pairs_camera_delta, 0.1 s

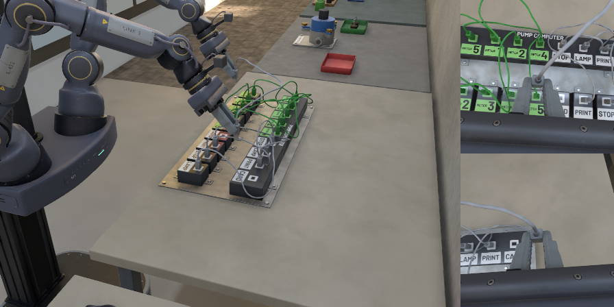R 6 -65 1135, 61 76 21, -32 48 -82, 15. L 6 -256 1467, 55 80 25, -32 48 -82, 15. Base. Camera 754, 0 -86 -50

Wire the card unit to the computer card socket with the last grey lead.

R: position x=+2 y=+3 z=+4 rotation rx=+0.1 ry=+0.0 rz=+0.0 grip=-15 | L: position x=-2 y=+7 z=-2 rotation rx=+0.1 ry=+0.0 rz=+0.0 grip=-15 | base forward=+0 left=+0 turn_left=+0.0
